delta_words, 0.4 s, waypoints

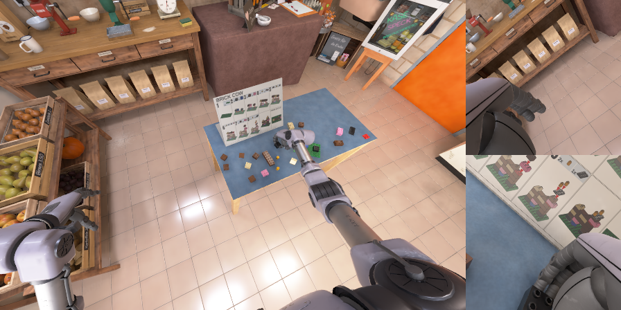R 282 821 512, 0 100 0, -50 0 86, 26, tips 15 26 124, 22 66 125, 5 67 125, -11 40 64, -27 38 58. L -457 535 80, 0 100 0, 39 0 -92, 96, tips 15 12 123, 26 -105 124, 5 -106 125, -16 -106 122, -40 -102 103. Base. Head -23 62. Camera 842, 0 88 47, 100 0 0

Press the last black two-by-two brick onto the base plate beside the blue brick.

R right 19 up 24 cw 4 close 15t503533488i499483495m500485494r500500496l500500497 B500500500 E501500
